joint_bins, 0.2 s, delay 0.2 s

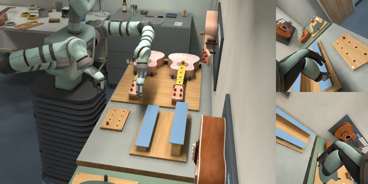R joints 107 125 -78 125 118 -87 67, 382 -434 287, 0 0 -100, 97 -25 0, 0, tips 17 37 67, 15 39 104, 5 37 62. L joints 103 30 -82 91 107 -59 28, 457 -110 125, -2 8 -100, -30 95 9, 30, tips 13 -18 104, 20 -60 106, 5 -61 105. Torso joints 236. Base. Camera 893 -1485 934, -27 83 -49, 95 32 2

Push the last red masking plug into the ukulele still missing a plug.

128 128 128 128 128 128 128 0 128 128 128 128 128 128 128 128 128 134 108 125 125 113 133 152 96 128 128 128 128 128 128 128 128 128 128 128 128 128
